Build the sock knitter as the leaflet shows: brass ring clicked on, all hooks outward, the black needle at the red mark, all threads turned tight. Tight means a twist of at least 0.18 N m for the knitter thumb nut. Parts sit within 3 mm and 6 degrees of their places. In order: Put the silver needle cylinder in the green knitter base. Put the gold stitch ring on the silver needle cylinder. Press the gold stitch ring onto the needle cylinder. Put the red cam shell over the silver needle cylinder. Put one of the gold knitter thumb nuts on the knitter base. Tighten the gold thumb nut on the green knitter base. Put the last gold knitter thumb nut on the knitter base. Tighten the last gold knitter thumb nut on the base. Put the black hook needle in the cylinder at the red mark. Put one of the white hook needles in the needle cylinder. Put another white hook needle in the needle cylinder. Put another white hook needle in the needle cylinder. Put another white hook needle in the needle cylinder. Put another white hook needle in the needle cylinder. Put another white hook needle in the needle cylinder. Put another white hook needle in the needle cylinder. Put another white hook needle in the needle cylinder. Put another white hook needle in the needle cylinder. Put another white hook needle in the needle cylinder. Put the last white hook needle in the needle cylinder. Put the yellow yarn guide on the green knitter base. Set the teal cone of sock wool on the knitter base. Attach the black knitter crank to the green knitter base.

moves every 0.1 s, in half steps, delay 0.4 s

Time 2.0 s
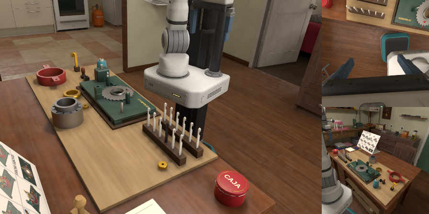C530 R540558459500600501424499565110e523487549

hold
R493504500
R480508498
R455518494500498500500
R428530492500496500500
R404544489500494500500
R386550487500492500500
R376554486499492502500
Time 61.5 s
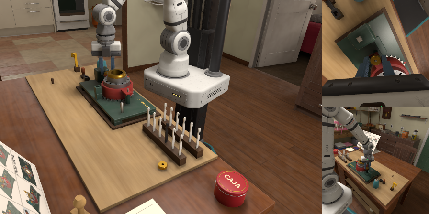C530 R452613504500600501599499516037e505489542

R503472499
R504446493500494500500
R509428482500486500500
R521430457500470500500
R535450430498454499500
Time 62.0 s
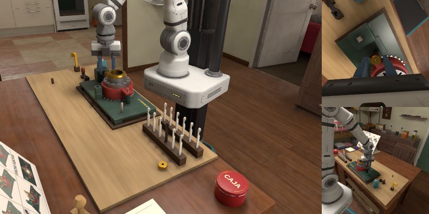C530 R452611504500600501599499516037e507488543

R547480402498436499500
R555504390500426500500
R559520384500422500500
R560528382499420497500
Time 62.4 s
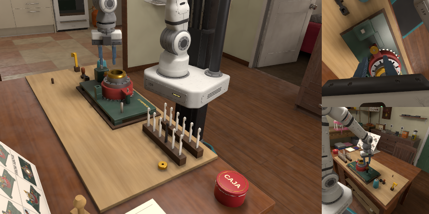C530 R455598498500600501595500530037e514487547

R559532384498420499500
R559534384498420499503
R559534384498420499500
R557534383498420499500
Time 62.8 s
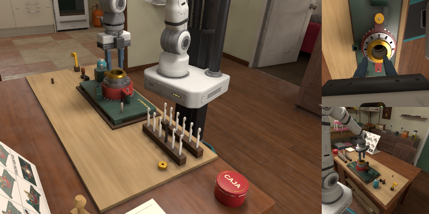C530 R466599476500600501568499573037e510489537

R557534383498422499500
R559534384498422499500
R559534384498420499500
R559534384498420499500
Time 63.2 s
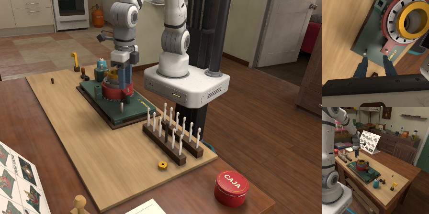C530 R477604456500600501525499597040e508492524

R558532385498420499500
R556532384498422499500
R556534384498422499500
R557534387498424499500
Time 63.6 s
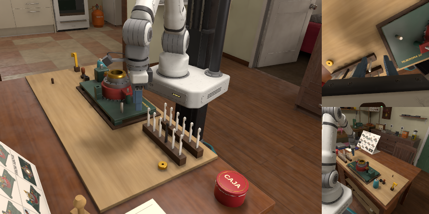C530 R488611433500600501470499595040e509500506

R551534400498432499500
R540532419498444499500
R525530447497462501500
R514524469497478501500
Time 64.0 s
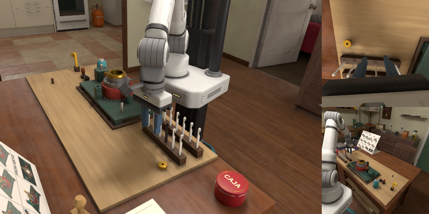C530 R502618406500600501420500560040e513516484

R506514487
R500504496500498500500
R499500502
hold
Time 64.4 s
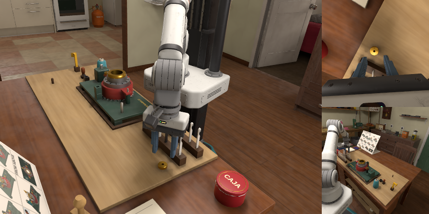C530 R509624392500600501404500529040e516526475

R499502502
R494510499
R489522498
R489532498
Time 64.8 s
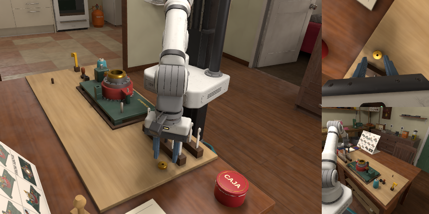C530 R510625391500600501404500527040e516527474

R496534500500500500460
R500522500
hold
hold
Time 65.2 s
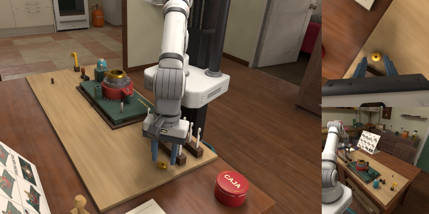C530 R508628391500600501404500527040e515528473

hold
hold
R500496500
R500486500
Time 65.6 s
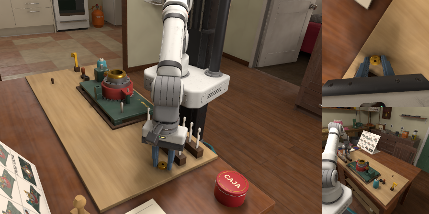C530 R508632391500600501404500527025e515530472

R499468502500498500500
R496440511500490500500
R490414524500476500500
R481404551500450500500
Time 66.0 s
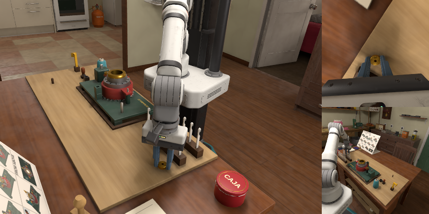C530 R508631391500600501404500527024e515529472

R470410577500422500500
R463432597500404500500
R457454605500396500500
R456476607502392501500
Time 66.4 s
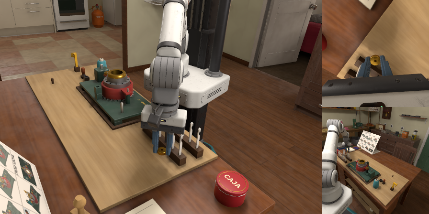C530 R506616396500600500400500509024e514520480

R456486607502392501500
R458494608502392501500
R459496606500390500500
R457496605500390500500
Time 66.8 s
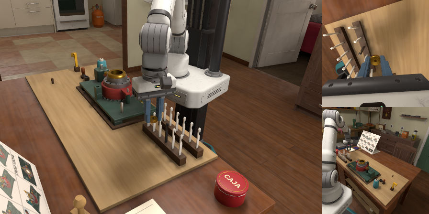C530 R498606416500600500419500442024e512505497

R456496607500392500500
R456498607502392501500
R457498605499392502500
R462500598500398500500
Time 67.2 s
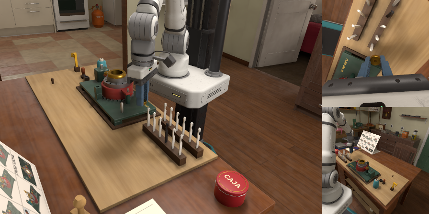C530 R489605438501600500482500402024e510496513

R466504587500410500500
R475512560502436501500
R487516534501462503500
R494510513502484501500
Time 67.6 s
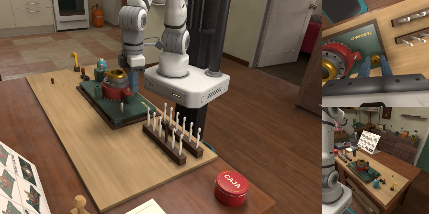C530 R480605459501600500553499415024e510491527

hold
hold
R500500500
hold
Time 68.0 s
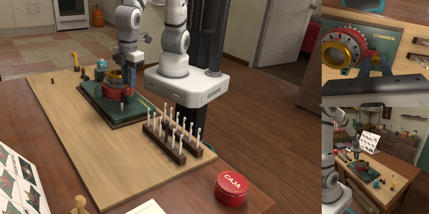C530 R477607468500600501577500436024e510490531

R497504501
R495510501
R496514502
R499514502
R500512500
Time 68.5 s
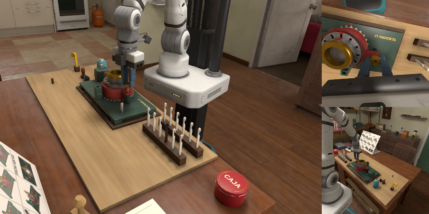C530 R477607468500600501577500436024e510490531

R500512500
R500512500
R500510500
hold
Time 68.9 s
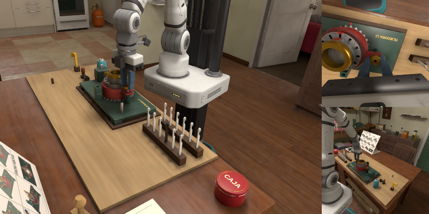C530 R476610468500600501577500436024e509491530

hold
R500504500499548502500
R500504500499598502500
R500504500500626500500
R500504500500628500500
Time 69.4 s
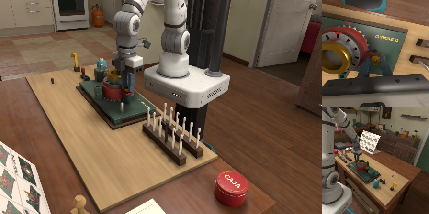C530 R476612468501600501577500436024e508491528

R500504500500630500500
R500504500500630500500
R500504500500630500500
R500504500500628500500
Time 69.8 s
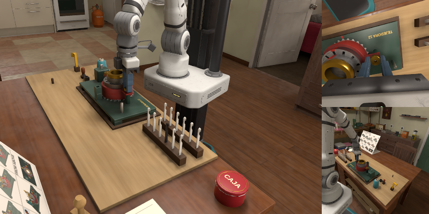C530 R476612468500600501533500406024e508491528

R500504500500628500500
R499504502500628500500
R499504502500630500500
R499504502500630500500
